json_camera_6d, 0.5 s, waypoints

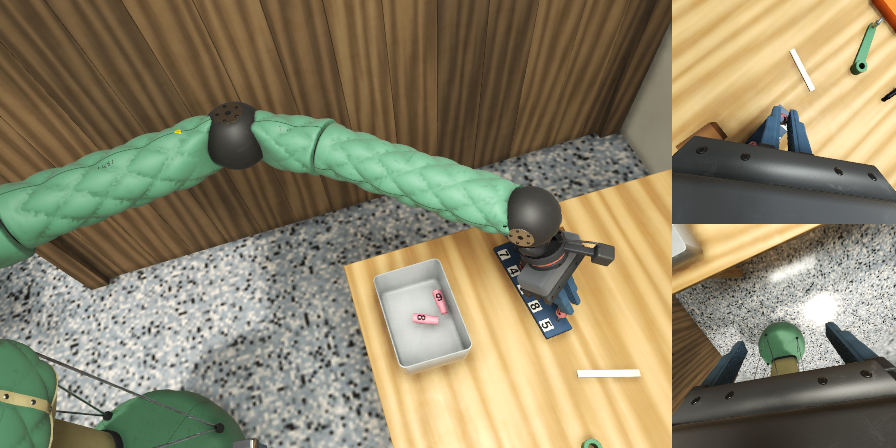R -83 339 598, 17 50 85, 11 85 -52, 110. L 388 131 848, 52 68 52, -65 71 -28, 11. Camera 956, -17 -49 -85
{"right": {"position": [-0.083, 0.339, 0.598], "rotation": [0.979, -0.183, -0.088, 0.112, 0.849, -0.516], "gripper": 0.110}, "left": {"position": [0.388, 0.131, 0.848], "rotation": [0.562, 0.190, -0.805, -0.646, 0.709, -0.283], "gripper": 0.011}}

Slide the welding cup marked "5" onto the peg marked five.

{"right": {"position": [-0.083, 0.339, 0.598], "rotation": [0.979, -0.184, -0.089, 0.112, 0.849, -0.517], "gripper": 0.110}, "left": {"position": [0.388, 0.132, 0.850], "rotation": [0.561, 0.189, -0.806, -0.646, 0.709, -0.283], "gripper": 0.006}}
